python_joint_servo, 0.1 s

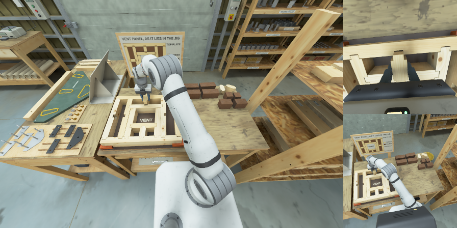R joints -29 48 76 0 57 29, 629 317 106, -1 0 -100, 0 -100 0, 37. Torso joints 543. Base. Head -2 52. Camera -1 148 718, 62 -2 -79, -4 -100 0
arm.servo_j([-0.507, 0.838, 1.318, 0.007, 0.991, 0.505])
arm.gripper.move(0.037)
torso.move(0.543)
base.move(0.000, 0.000, 0.000)
head.move(-0.037, 0.907)

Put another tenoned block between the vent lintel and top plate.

arm.servo_j([-0.508, 0.855, 1.327, 0.007, 0.964, 0.506])
arm.gripper.move(0.026)
head.move(-0.036, 0.905)
